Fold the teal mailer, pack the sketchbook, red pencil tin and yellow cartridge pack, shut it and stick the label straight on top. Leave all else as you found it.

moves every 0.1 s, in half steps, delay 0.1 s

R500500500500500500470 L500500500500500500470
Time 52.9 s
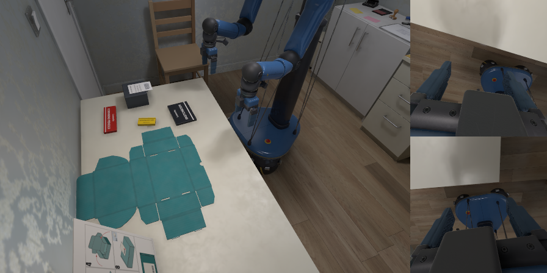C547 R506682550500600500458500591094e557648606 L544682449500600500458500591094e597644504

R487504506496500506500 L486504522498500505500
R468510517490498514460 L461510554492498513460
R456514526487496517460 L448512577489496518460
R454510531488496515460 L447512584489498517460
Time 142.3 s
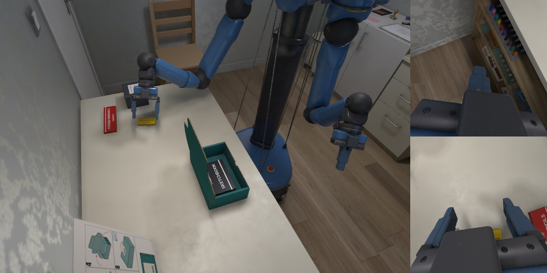C547 R434678443495585447401488490084e496673510 L618673374483579441404499526000e629686462

R410528533513490489500
R410528533513490489500
R408528534512490492500
R409526536513492494500
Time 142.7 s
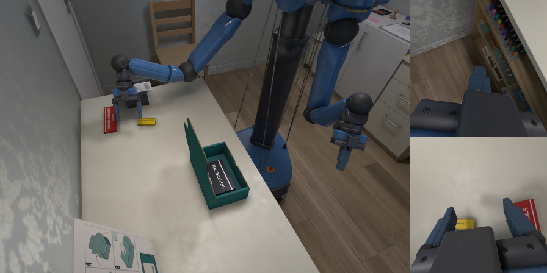C547 R415685450508589455402499481084e479662509 L619673374483579441404499526000e629686462

R411524537512494498500
R414522540511494502500
R426518538508494506500
R438514534507496508500
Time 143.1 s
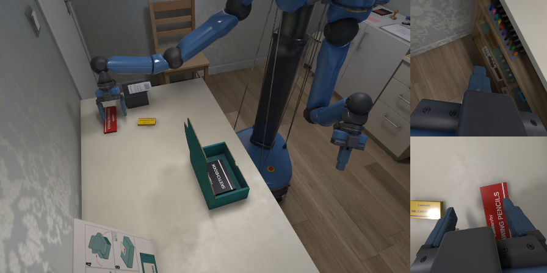C547 R396690459513592463403503475084e464644509 L618674374483579441404499526000e629686462

R445514532507498508500
R467508520
R488502508
R498500501501500504500
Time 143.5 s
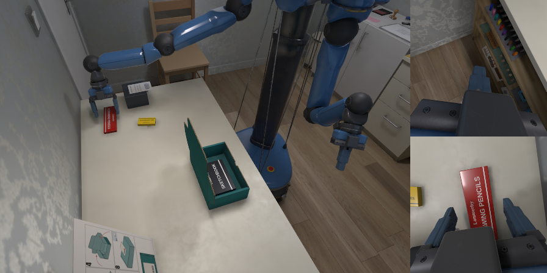C547 R387692464510594467404501474084e456628510 L618673374483579441404499526000e629686462

hold
hold
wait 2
R500498500 L500498500
Re500508500 Le500508489
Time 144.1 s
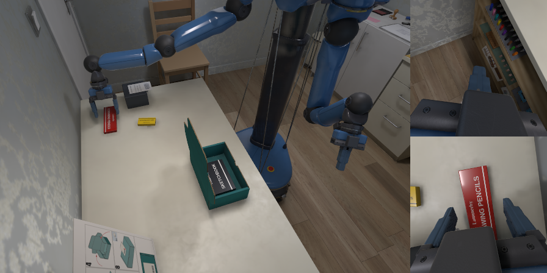C547 R386692464509594467404500474084e457629510 L618674374483579441404499526000e629686462

Re500522500 L500498500e499516479
Re500530500 Le502520474
Re500528500 Le501522472
R500500500e500520500 L500500500e500516481
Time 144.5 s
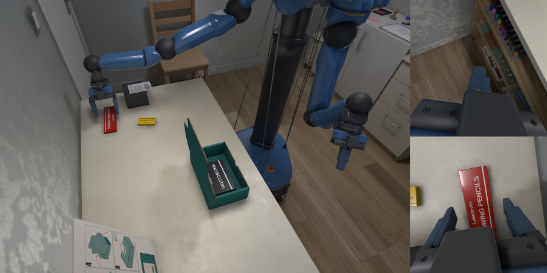C547 R386692464509594467404500473084e457634510 L618673374483579441404499526000e629689458

Re497522499 Le500520477
hold
hold
hold
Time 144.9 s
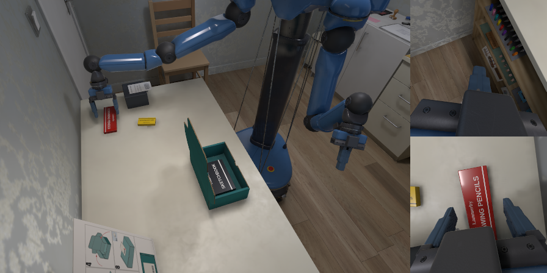C547 R386692464509594467404500474084e457638510 L618673374483579441404499526000e629692454

hold
hold
R501524510500502500500
R500544517500504500500
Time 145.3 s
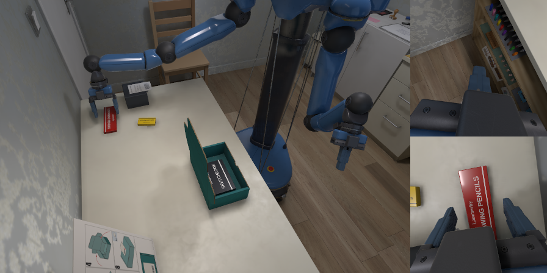C547 R386692464509594467404500474084e457637510 L618673374483579441404499526000e629692455

R500542513
R499528504500500500460
R501518502500500500460
R500508500500500500460
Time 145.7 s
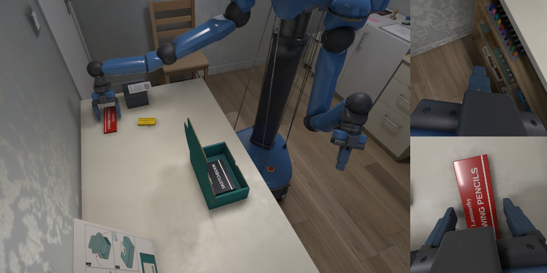C547 R386701467509594467403500475084e457639511 L618673374483579441404499526000e629692455

R500504500500500500460
R500500500500500500460
R500500500500500500490
R500500500500500500490
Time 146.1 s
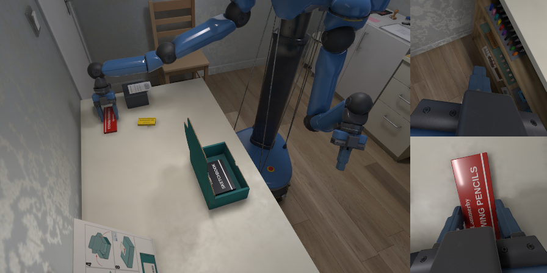C547 R386702467509594467403500475057e457639511 L618673374483579441404499526000e629692455

R500500500500500500490
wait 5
R500476500
R502454499
R513452489497506503500
R529460481494510506500
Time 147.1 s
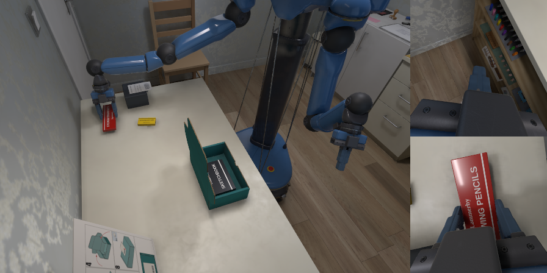C547 R386697467508594467403500475057e457640511 L618673374483579441404499526000e629692455

R538464476490512508500
R546456469489516510500
R555448464485518512500
R563442461484520514500
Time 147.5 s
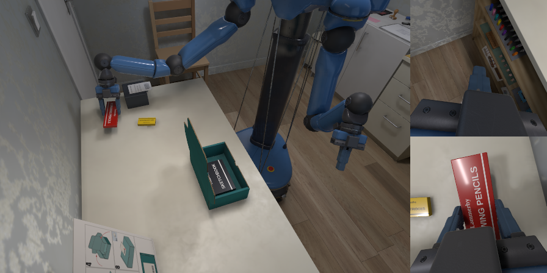C547 R394688461498592461401492485057e467656511 L618673374483579441404499526000e629692455

R568440459482522515500
R572438456482522515500
R573438455482524515500
R574440457482524517500
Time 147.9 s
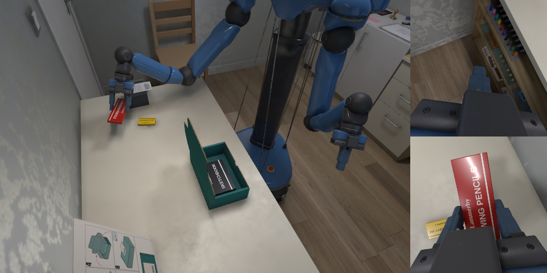C547 R409675452480585451402479504057e480670510 L618673374483579441404499526000e629692455

R575442459481524517500
R577444460481524517500
R581444464482524517500
R581448465482524517500
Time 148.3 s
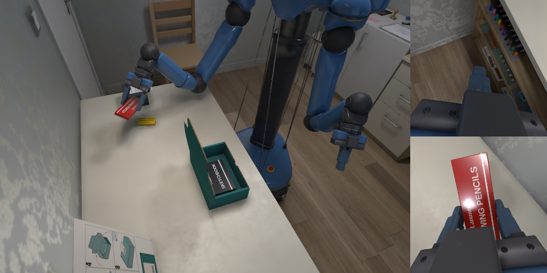C547 R425662443460574446408469525057e493678506 L618673374483579441404499526000e629692455

R581450465481524517500
R584456469482524517500
R589460471482524517500
R593466474482522517500
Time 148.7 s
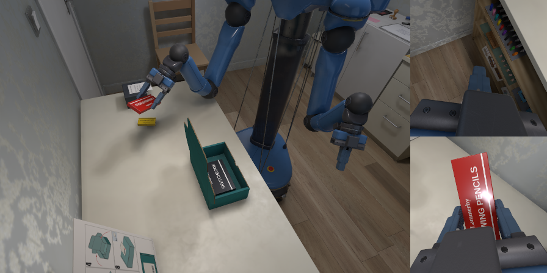C547 R444651436441560446420463547057e507683502 L618673374483579441404499526000e629692455

R593472476484520516500
R595484480488518513500
R598494483489516512500
R598508485493510509500
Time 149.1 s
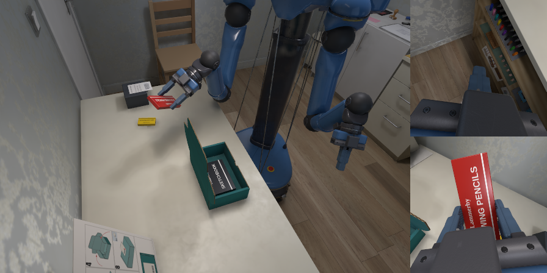C547 R465645430426546450433461563057e523686499 L618673374483579441404499526000e629692455

R597522486
R591536481506496498500
R585550477512486492500
R574560470516476486500
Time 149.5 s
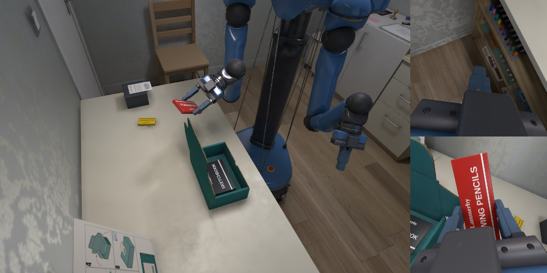C547 R486650427423542452437459566057e535689503 L618673374483579441404499526000e629692455

R567566460523468479500
R558564446529460473500
R550562436534454469500
R541556424536450469500
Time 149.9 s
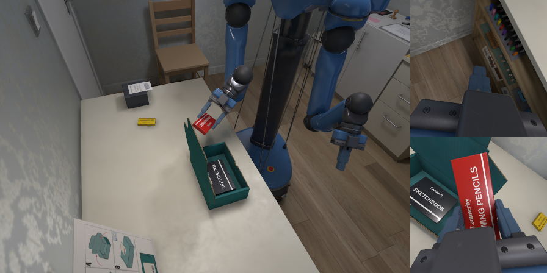C547 R502664418442560445418461543057e536689502 L618673374483579441404499526000e629692455

R534546416535448467500
R529536412535448467500
R524528411533450467500
R519518415530454471500
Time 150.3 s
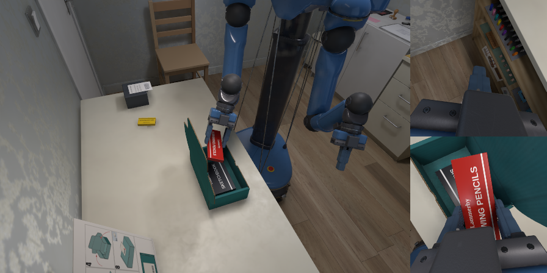C547 R510675400481585451403477499057e530680487 L618673374483579441404499526000e629692455

R515512421527460474500
R510504444519472481500
R502498476
hold
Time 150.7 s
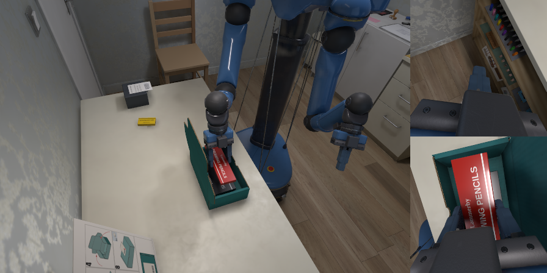C547 R514679383510594468405499469057e523664470 L618674374483579441404499526000e629692455

hold
hold
hold
hold
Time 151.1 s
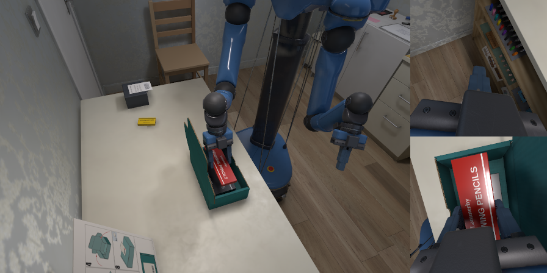C547 R514678383511594468405500468057e522663469 L618673374483579441404499526000e629692455

R498498501
R496498501
R498498501
hold
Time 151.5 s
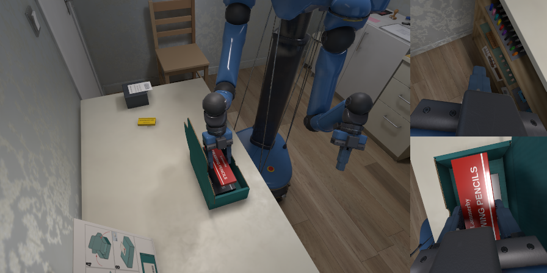C547 R513678383511594468405500468057e522663469 L618673374483579441404499526000e629692455

hold
R500532500
R500564500
R498578501
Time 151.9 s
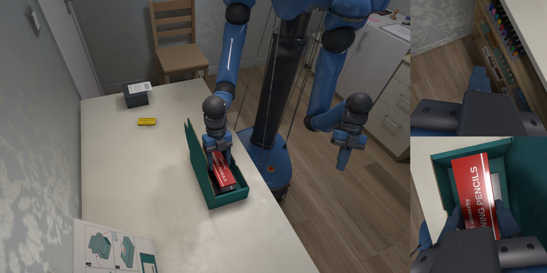C547 R513683383511594468405500468057e522664470 L618673374483579441404499526000e629692455

R499572503
R499552503
R500528500500500500515
R500514500
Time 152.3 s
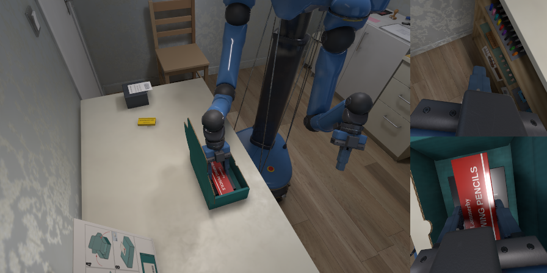C547 R513697383511594468405500468057e523669475 L618673374483579442404499526000e629692455

hold
R501500502
R501500502
hold
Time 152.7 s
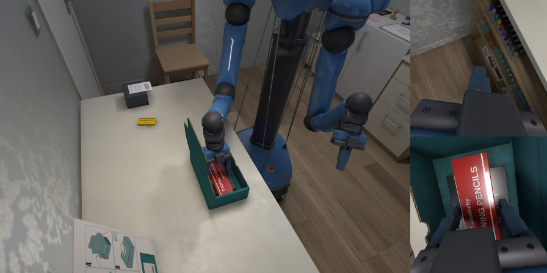C547 R513698383511594468405500468072e523670475 L618673374483579441404499526000e629692455

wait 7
R501466502
R501434502
R500422500
R499428504497502503500
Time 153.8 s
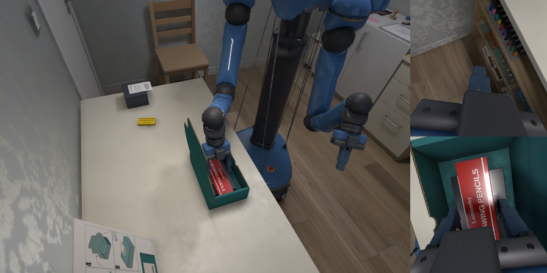C547 R513691383511594468405500468072e523668474 L618673374483579441404499526000e629692455

R491440522486518522500
R479450543476534540500
R473452562471542544500
R467450575468546541500
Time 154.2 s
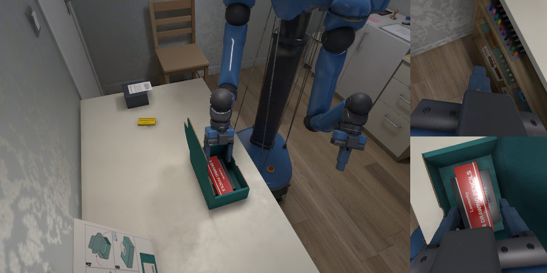C547 R511677388491590458403482481072e527671476 L618674374483579442404499526000e629692455

R458452580471546533500
R452458580475542526500 L500500500
R442468577481540517500 L500500500
R435478575485536512500
